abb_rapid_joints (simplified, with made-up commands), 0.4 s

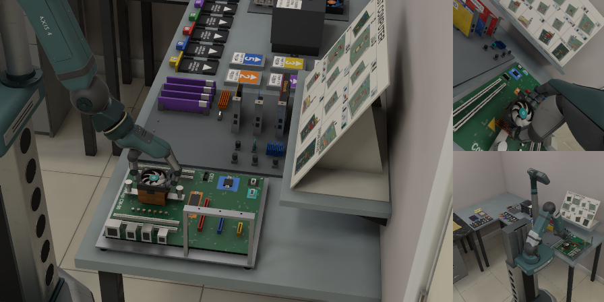R joints -91 32 128 -18 0, 32 479 77, 0 1 -100, -2 100 1, 54, tips 16 11 124, 24 80 125, 6 80 125. Torso joints 625. Base. Camera 1170 802 1040, -79 -12 -60, -16 99 2
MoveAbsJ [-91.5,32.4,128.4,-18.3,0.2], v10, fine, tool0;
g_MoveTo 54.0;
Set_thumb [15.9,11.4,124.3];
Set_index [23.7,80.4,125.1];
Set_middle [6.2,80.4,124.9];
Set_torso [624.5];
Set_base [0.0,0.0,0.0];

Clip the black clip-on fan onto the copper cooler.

MoveAbsJ [-91.4,34.2,127.9,-19.1,0.1], v20, fine, tool0;
g_MoveTo 39.6;
Set_thumb [16.8,32.3,121.3];
Set_index [23.2,70.6,124.2];
Set_middle [6.0,70.4,122.9];
Set_torso [623.2];
Set_base [-0.1,0.0,0.0];
